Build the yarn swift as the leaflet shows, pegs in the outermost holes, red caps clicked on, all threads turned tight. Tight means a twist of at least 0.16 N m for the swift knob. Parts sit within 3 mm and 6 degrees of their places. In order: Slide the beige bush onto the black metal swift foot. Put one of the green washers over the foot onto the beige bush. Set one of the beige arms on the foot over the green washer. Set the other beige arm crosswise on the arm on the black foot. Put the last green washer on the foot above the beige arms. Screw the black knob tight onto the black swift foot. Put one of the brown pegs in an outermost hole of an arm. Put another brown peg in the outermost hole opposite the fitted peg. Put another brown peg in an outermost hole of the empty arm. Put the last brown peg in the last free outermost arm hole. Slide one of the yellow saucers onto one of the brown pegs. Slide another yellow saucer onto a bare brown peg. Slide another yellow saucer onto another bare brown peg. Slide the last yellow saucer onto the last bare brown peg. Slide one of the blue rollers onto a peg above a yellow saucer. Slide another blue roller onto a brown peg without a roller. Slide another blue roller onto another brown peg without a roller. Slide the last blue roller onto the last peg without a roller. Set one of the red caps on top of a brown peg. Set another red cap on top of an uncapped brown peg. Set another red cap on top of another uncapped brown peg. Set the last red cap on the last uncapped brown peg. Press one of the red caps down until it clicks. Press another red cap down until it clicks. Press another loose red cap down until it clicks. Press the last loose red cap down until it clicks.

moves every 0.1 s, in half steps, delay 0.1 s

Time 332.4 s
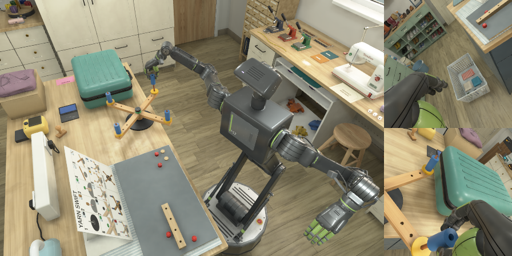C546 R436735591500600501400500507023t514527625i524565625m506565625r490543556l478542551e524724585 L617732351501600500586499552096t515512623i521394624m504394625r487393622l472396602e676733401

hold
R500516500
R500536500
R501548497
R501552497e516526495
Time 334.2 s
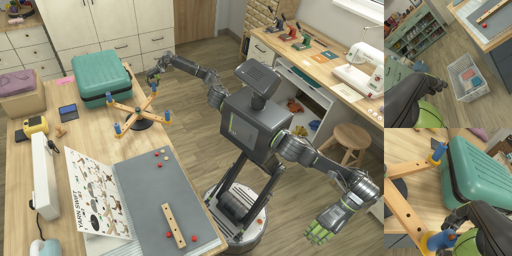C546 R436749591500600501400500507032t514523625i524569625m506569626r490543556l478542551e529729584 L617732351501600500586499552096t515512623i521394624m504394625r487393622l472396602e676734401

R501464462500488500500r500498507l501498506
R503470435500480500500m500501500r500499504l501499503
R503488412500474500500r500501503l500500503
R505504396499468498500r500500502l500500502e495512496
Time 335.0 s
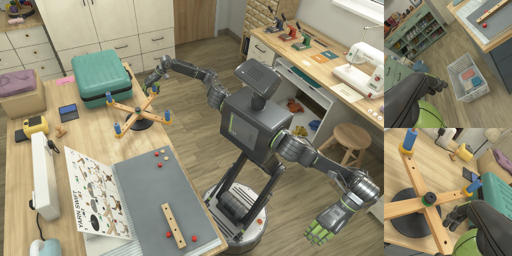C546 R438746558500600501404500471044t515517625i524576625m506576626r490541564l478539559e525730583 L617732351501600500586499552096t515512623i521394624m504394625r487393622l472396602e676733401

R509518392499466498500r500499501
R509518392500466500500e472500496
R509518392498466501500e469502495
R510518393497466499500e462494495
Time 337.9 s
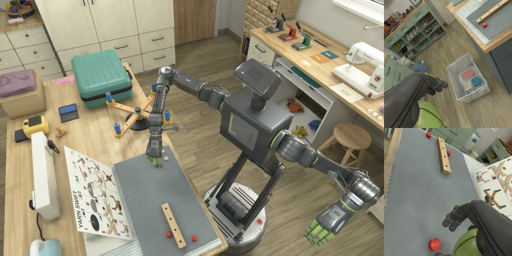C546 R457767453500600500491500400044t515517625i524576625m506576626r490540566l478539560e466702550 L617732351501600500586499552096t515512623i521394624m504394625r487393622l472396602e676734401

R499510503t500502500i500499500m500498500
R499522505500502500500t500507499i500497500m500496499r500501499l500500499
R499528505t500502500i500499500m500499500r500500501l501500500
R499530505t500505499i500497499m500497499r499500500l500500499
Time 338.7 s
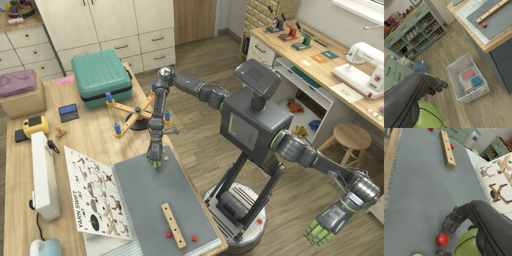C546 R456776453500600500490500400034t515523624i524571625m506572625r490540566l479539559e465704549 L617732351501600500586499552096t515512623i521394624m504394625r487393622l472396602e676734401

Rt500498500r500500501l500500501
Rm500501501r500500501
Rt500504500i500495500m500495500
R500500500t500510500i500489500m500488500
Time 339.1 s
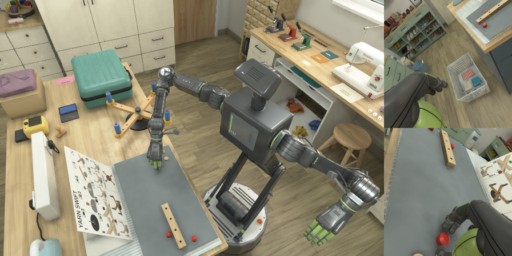C546 R456776454500600500490500400033t515523624i524570625m506571625r490540566l479539560e465704549 L617732351501600500586499552096t515512623i521394624m504394625r487393622l472396602e676734401

Rt500510500i500489500m500488500
Rt500509500i500495500m500495500
Rt500499500i500499500
Rt501504499i499498499m500498499r500500499l500500499
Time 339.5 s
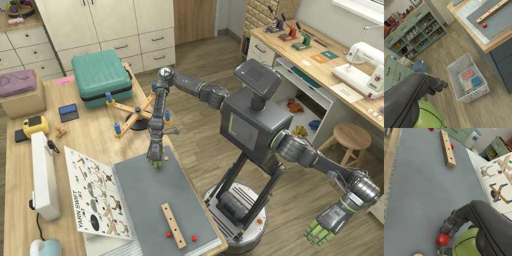C546 R457776453500600500490500400017t515530625i524562626m506562626r490540566l479539560e465704549 L617732351501600500586499552096t515512623i521394624m504394625r487393622l472396602e676734401

R498498501t501508497i499495498m500496498r500500497l500500497
R498486504t501511497i499495498m500495498l501500497
R494470509500504500500t501510497r500500497
R481456523500512500500t501510497i499494498m499494498r500500497l501501497
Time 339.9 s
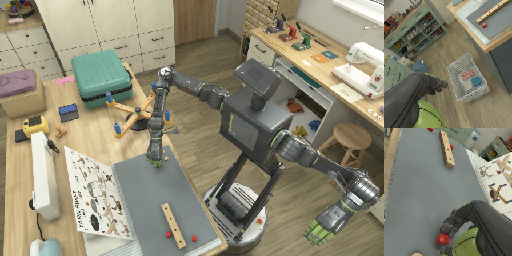C546 R456774454500600500490500401015t515531624i524561625m507561625r490540563l479539557e465704550 L617732351501600500586499552096t515512623i521394624m504394625r487393622l472396602e676734401

R467446541500520500500
R453448561500528500500r500500497l500500498
R444452574500534500500i499494499m500495498r500500497l500500498
R438458579500536500500
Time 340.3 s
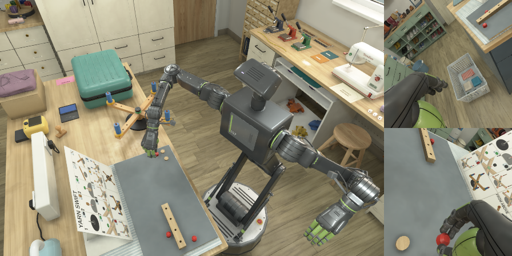C546 R448763464500600500473500404015t515531624i524561625m506560625r490540560l479540554e472705559 L617732351501600500586499552096t515512623i521394624m504394625r487393622l472396602e676734401

R437460578502536499500
R437460578502536499500r500501498l500501498
R437460578500536500500
R437462578500536500500
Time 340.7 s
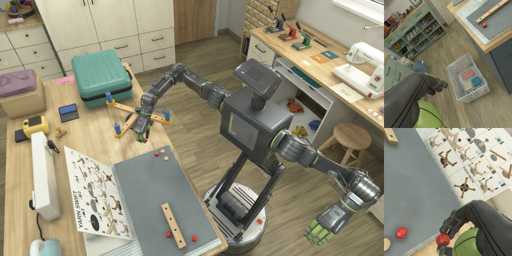C546 R434754482500600500447500415015t515531624i524561626m506560625r490541557l479541552e482710568 L617732351501600500586499552096t515512623i521394624m504394625r487393622l472396602e676734401

R437462578503536501500r499501499l500501499e520516514
R437462578503538501500e511514507
R437462578502538499500e508508505
R437468578502536499500r500502499e504504502
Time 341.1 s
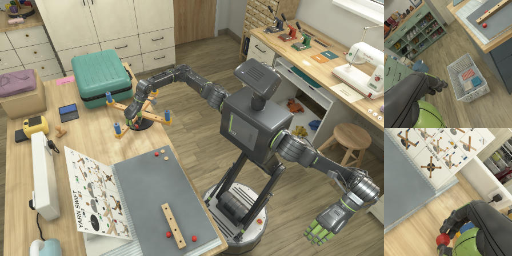C546 R419745501501600500423500436015t515531624i524561626m506560625r490542556l478542551e487713572 L617732351501600500586499552096t515512623i521394624m504394625r487393622l472396602e676734401

R436472576501536502500
R436478576501536502500
R438480575503536501500
R439482577503538501500
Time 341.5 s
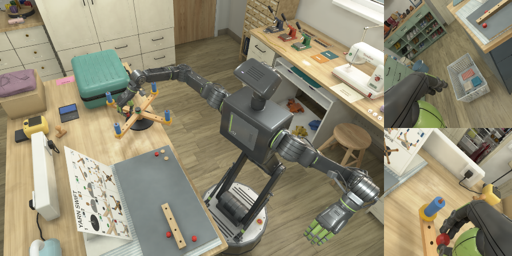C546 R407740517500600499410500456015t515531624i524561626m506560625r490543556l478542551e487713572 L617732351501600500586499552096t515512623i521394624m504394625r487393622l472396602e676733401

R439482577501536502500
R439482577501536502500
R438480575503536501500
R438480575503538501500
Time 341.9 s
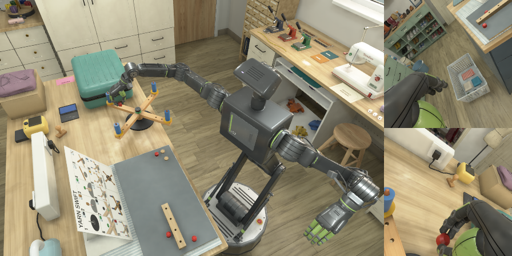C546 R391736536500600500401500486015t515531624i524561626m506560625r490543556l478542551e482709569 L617732351501600500586499552096t515512623i521394624m504394625r487393622l472396602e676734401

R438482575501538502500
R438482575501536502500
R438482575503536501500
R442484570503534501500
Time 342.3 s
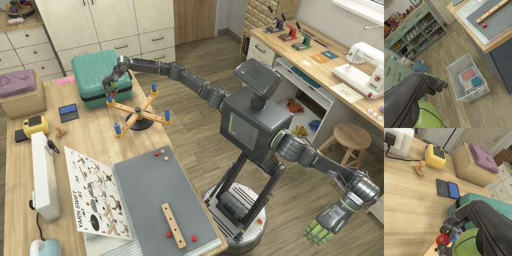C546 R378732553501600499401501514015t515531624i524561626m506560625r490543556l478542551e474704561 L617732351501600500586499552096t515512623i521394624m504394625r487393622l472396602e676734401

R447488563503530501500
R461498547501524502500
R472506531501516502500
R486506515503508501500
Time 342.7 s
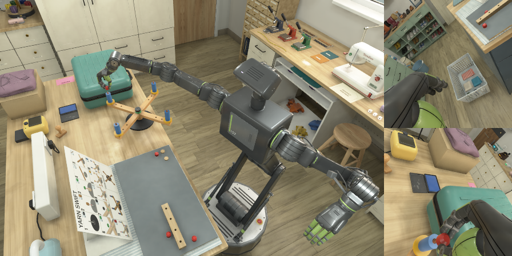C546 R369732565501600499405501532015t515531624i524561626m506560625r490543556l478542551e466698549 L617732351501600500586499552096t515512623i521394624m504394625r487393622l472396602e676734401

hold
hold
R502496499501500502500
Rt500510497i499494498
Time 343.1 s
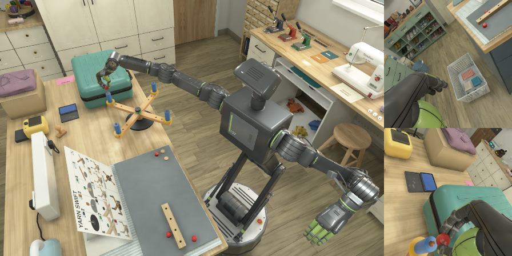C546 R368732565500600500406500533015t515531624i524561626m506560625r490543556l478542551e465698548 L617732351501600500586499552096t515512623i521394624m504394625r487393622l472396602e676733401

hold
hold
hold
hold
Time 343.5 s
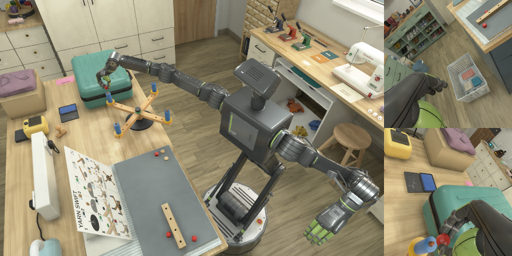C546 R368732565500600500406500533015t515531624i524561625m506560625r490543556l478542551e465698549 L617732351501600500586499552096t515512623i521394624m504394625r487393622l472396602e676733401

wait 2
R501508495
R502518492501500502500
R503520493
R502516496
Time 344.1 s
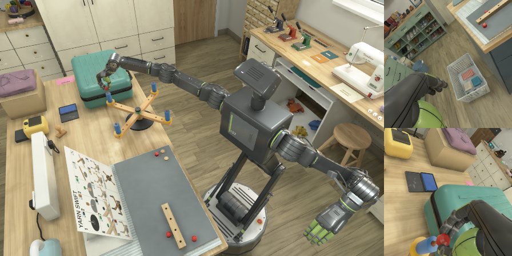C546 R368735564499600501406499533015t515531624i524561625m506560625r490543556l478542551e467700551 L617732351501600500586499552096t515512623i521394624m504394625r487393622l472396602e676733401

R501508497
hold
hold
hold
hold
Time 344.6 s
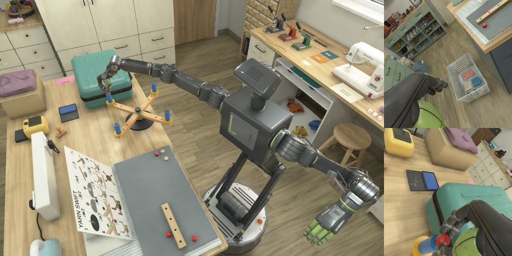C546 R368737564499600500406499533015t515531624i524561625m506560625r490543556l478542551e467701551 L617732351501600500586499552096t515512623i521394624m504394625r487393622l472396602e676733401

hold
R502498499
R502500499
R500504500
R500506500
R501508497
R501508497
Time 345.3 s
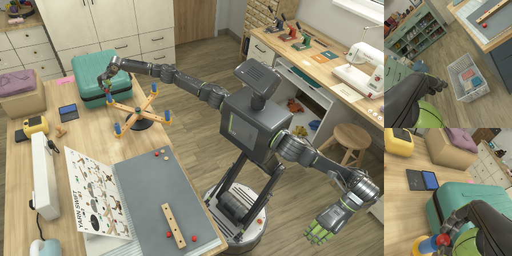C546 R368738564499600500406499533015t515531624i524561625m506560625r490543556l478542551e467701552 L617732351501600500586499552096t515512623i521394624m504394625r487393622l472396602e676733401

R502506499
R502504499
hold
hold
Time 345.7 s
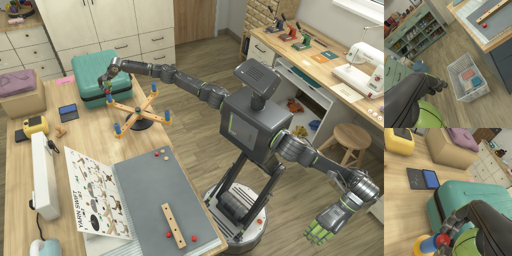C546 R368740564500600500406499533015t515531624i524561625m506560625r490543556l478542551e467702552 L617732351501600500586499552096t515512623i521394624m504394625r487393622l472396602e676733401

R501498497
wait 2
Rt501505499i499497499m500498499
R502500499t501500500i500499500m500499500
Rt500498500i500502500m500502500
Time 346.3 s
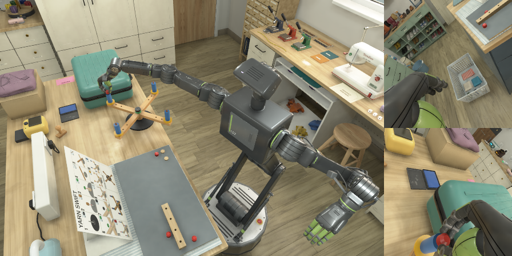C546 R368740564499600500406499533015t515530624i524561625m506560625r490543556l478542551e467702552 L617732351501600500586499552096t515512623i521394624m504394625r487393622l472396602e676733401

R501496497t500496500i500504500m500504500
R501486497t500496500i500505500m500505500
R501476497i500506500m500506500r500499501l500500501
R502472499t500499500i500504500r500498504l500499504
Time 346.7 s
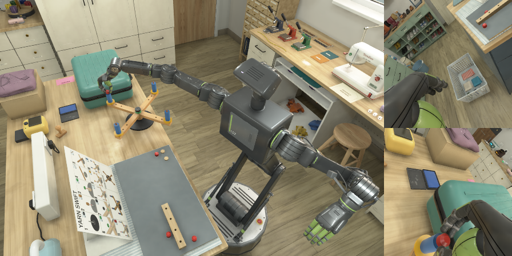C546 R368739564499600500406499533023t515526624i524565625m506564625r490543556l478542551e467702552 L617732351501600500586499552096t515512623i521394624m504394625r487393622l472396602e676733401

R503474498499500498500l501497504
R503482498r500499506l500499504
hold
Rr500500502l500500502
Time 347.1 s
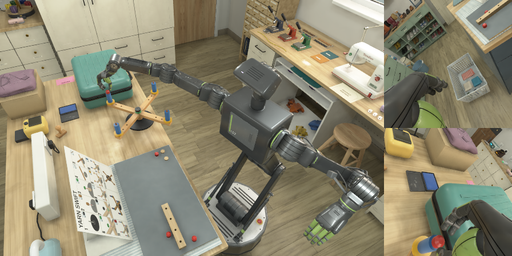C546 R369735564500600500406500533028t515525624i524568625m506568625r490541560l478540555e466700551 L617732351501600500586499552096t515512623i521394624m504394625r487393622l472396602e676733401

Rr500500502
Rt500504500i500495500m500495500r500499503l501499504
R503498498r500499503
Rt500504500i500494500m500495500
R502500499t500503500i500494500m500495500
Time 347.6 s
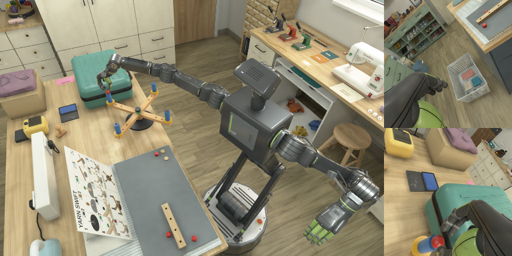C546 R369735564500600500406500533022t515528624i524565626m506564625r490540565l479539559e467700551 L617732351501600500586499552096t515512623i521394624m504394625r487393622l472396602e676733401

R499502498t500503500i500494500m500495500
R499504498t500503501i500494500m500495500
R497506499t500503501i500494500m500495500
R494510501t500504500i500494500m500495500
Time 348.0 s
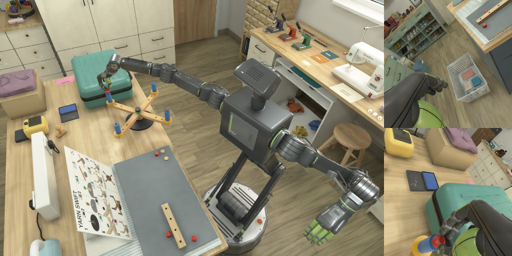C546 R369735564500600500406500533012t515532624i524558626m506559625r490540566l479539560e467700551 L617732351501600500586499552096t515512623i521394624m504394625r487393622l472396602e676733401

R492514502t500506500i500494500m500495500
R490520503t500506500m500497500
R489524505t500506499m500501499
R488522503t500505499m500499499
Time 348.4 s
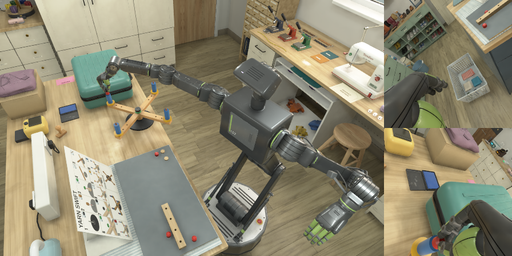C546 R367739565500600500406500533000t515537625i524551626m506553626r490540566l479539560e465701548 L617732351501600500586499552096t515512623i521394624m504394625r487393622l472396602e676733401

R490522503t500507498i499497499m500496499l500500499
R493522504t501508498i498494498m500494499r500501498l500500497
R494524506r500500497
Rt501508497r500500497l501500497
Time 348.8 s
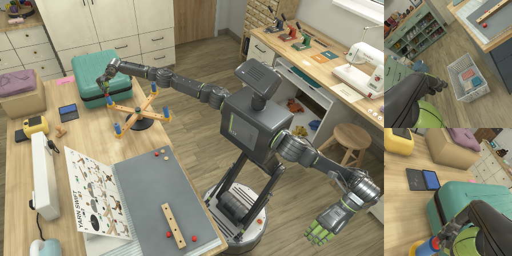C546 R365742565499600499406500533000t515539625i524550626m506553625r490540565l478539559e461701542 L617732351501600500586499552096t515512623i521394624m504394625r487393622l472396602e676733401

R498520504r500500497l501501498
hold
hold
hold
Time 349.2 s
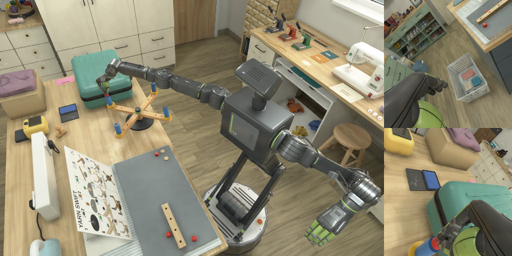C546 R365743565499600500406499533000t515539624i523549625m506553626r490540562l479540556e461702540 L618732351501600500586499552096t515512623i521394624m504394625r487393622l472396602e676734401

hold
R498518504
hold
hold
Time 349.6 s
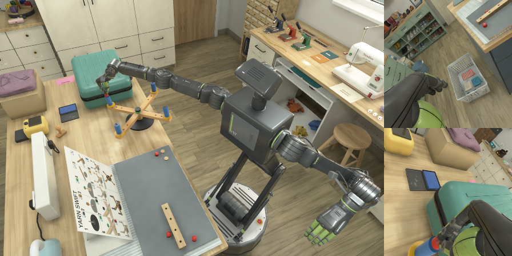C546 R365743565499600500406499533000t515538624i523549625m506553626r490540561l479540556e460702540 L618732351501600500586499552096t515512623i521394624m504394625r487393622l472396602e676734401

hold
hold
Re498512501
hold
R499518505
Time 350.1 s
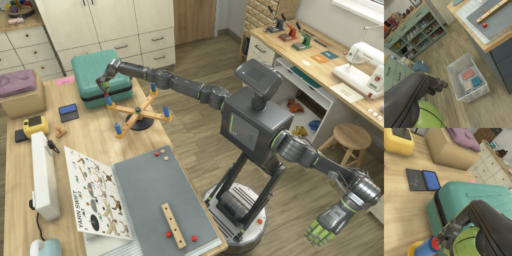C546 R365743565499600500406499533000t515539624i523549625m506553626r490540561l479540556e460702540 L617732351501600500586499552096t515512623i521394624m504394625r487393622l472396602e676734401

Re498508501
Re501514502
Re499512503
Re497512499
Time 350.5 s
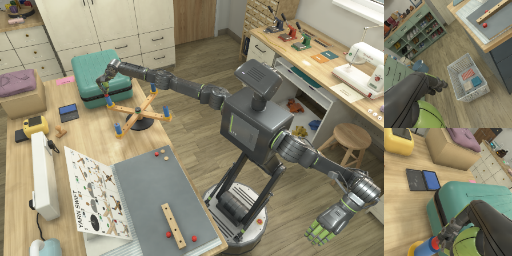C546 R364743565499600499406499533000t515539624i523549625m506553626r490540561l479540556e460703539 L617732351501600500586499552096t515512623i521394624m504394625r487393622l472396602e676734401

Re496512498
hold
Re499512498
Re500512496
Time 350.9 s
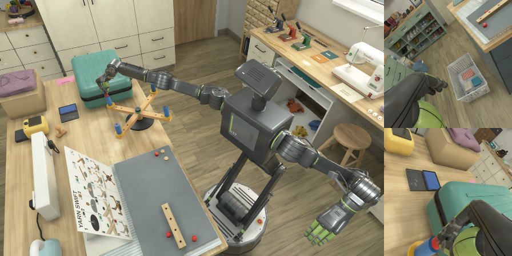C546 R364743565499600500406499533000t515539624i523549625m506553626r490540561l479540556e460704539 L617732351501600500586499552096t515512623i521394624m504394625r487393622l472396602e676734401

Re495514489
R499520505e495512489 Le498500501
R500524507
R501528509
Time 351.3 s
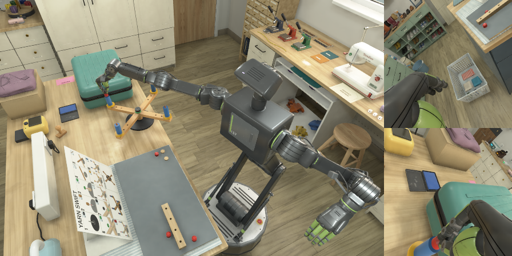C546 R364742565498600500405499533000t515539624i523549625m506553626r490540561l479540556e459704538 L617732351501600500586499552096t515512623i521394624m504394625r487393622l472396602e676734401

hold
R500524507502500496500
hold
R499524505
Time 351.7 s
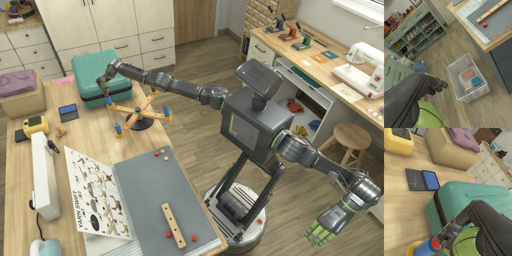C546 R364743566498600500405498533000t515539624i523549625m506553626r490540561l479540556e459705538 L618732351501600500586499552096t515512623i521394624m504394625r487393622l472396602e676734401

hold
hold
R500516507500502496500
R502506508
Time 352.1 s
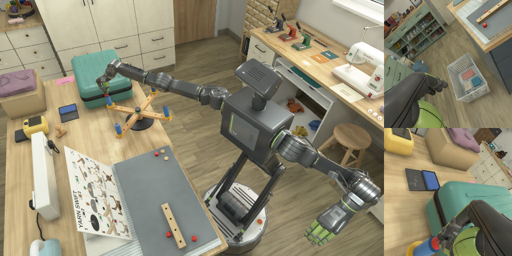C546 R364743566498600500405498533000t515539624i523549625m506553626r490540561l479540556e459706538 L617732351501600500586499552096t515512623i521394624m504394625r487393622l472396602e676734401

R507494503
R513482502
R515474498r500501499l500500499
R516468495
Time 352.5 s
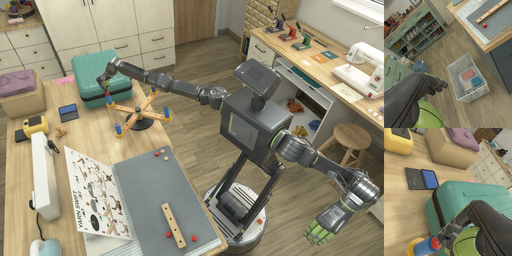C546 R366740566500600500406500533000t515540624i523548625m506550625r490540561l479540555e461708541 L617732351501600500586499552096t515512623i521394624m504394625r487393622l472396602e676734401

R515470493t501507498i499498499
R513478494t501508497i499497498m500497498r500501498l500500499
R509488495t501510497l500501499
R503494498t502511497m499496498r499501498l500501498
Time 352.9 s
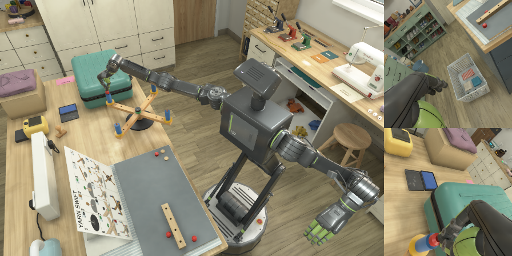C546 R369735565500600500406500533000t514541624i523547625m506550624r490542559l478540554e463711545 L617732351501600500586499552096t515512623i521394624m504394625r487393622l472396602e676734401

Rt502512496i499497498m499496498r499501498
Rt502513495i499496498
Rm500495497r500501498l500501499
R505492492500498500500t502510496i499498499m500497498
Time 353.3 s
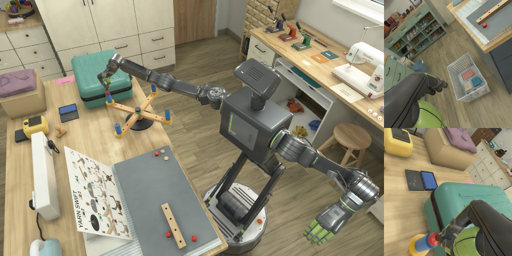C546 R369735565500600500406500533000t514542624i523547624m506549624r490543557l478541552e463711545 L617732351501600500586499552096t515512623i521394624m504394625r487393622l472396602e676734401

R515478482500490500500t501500499i502508501m500506500r500499502l501499501
R528468469501482502500t501487501i502518502m500517502r500499504l501499503
R544472452501474502500t500480501i502521501m500521501r500499506l501498506e542508566
R552482438500468500500i501518500r500499503l500499503e561478585
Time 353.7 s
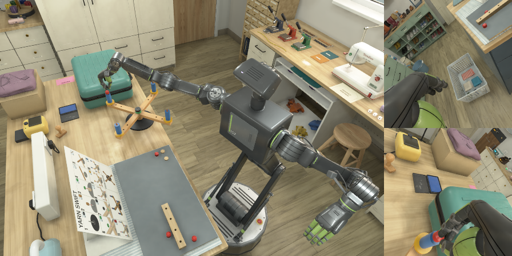C546 R374731559499600501402499521017t515531624i525562626m506564626r490542561l479540555e468713553 L617732351501600500586499552096t515512623i521394624m504394625r487393622l472396602e676734401

R555496432500464500500t500491500i499509499r500500502l500500502
R556510431499464498500m500502500r500500502l500500502e570408570
R557518428497464499500
R560526429496464498500r500500502
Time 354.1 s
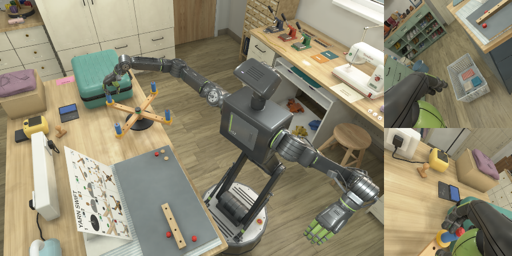C546 R387733545499600502400499495034t514522624i524571625m506572625r490542564l478540558e483696568 L617732351501600500586499552096t515512623i521394624m504394625r487393622l472396602e676734401

R561530430496464498500r500499501l500500501
R556530431497462499500r500499501
R557530433497462499500r500499501l501499501
R557528433499462498500
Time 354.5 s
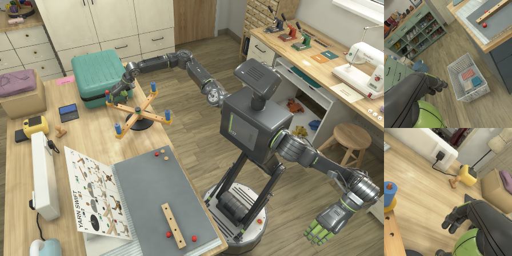C546 R400740529500600500406500467035t514522624i524571625m506572625r490541565l478539559e490689572 L617732351501600500586499552096t515512623i521394624m504394625r487393622l472396602e676734401

R556526431500464500500
R558528430500464500500
R558528430499462498500
R556528431499462498500
